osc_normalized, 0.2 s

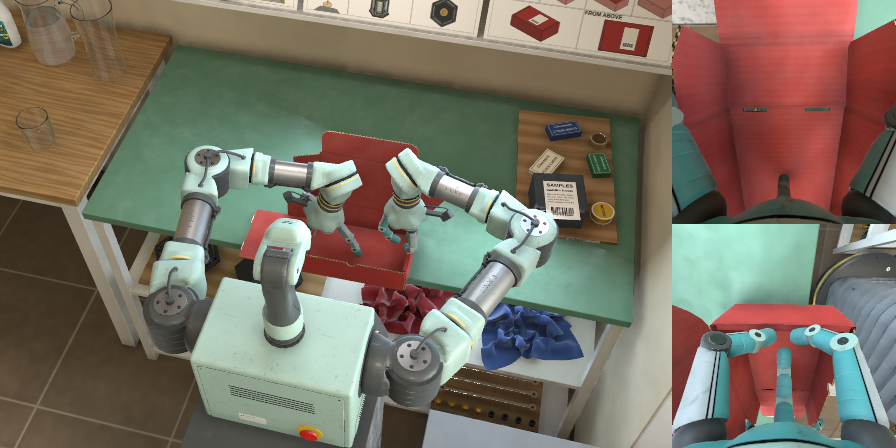R 480 -127 84, 1 -2 -100, -88 48 -2, 18, tips 0 -18 141, 14 8 142, -14 8 142. L 476 88 28, -2 29 -96, 87 48 12, 142, tips 0 109 127, 98 -57 126, -95 -55 129. Base. Camera -618 -270 1553, 59 16 -79, 25 -97 -1

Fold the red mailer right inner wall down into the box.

[-0.003, 0.002, 0.002, 0.000, 0.000, 0.000, 0.33, 0.000, -0.033, 0.007, 0.000, 0.000, 0.000, 0.000, 0.000, 0.000, -0.003, 0.002, 0.001, 0.000, 0.000, 0.000, -1.00, 0.000, -0.007, 0.003, -0.007, 0.003, 0.001, 0.000, 0.000, 0.000, 0.000, 0.000, 0.000]
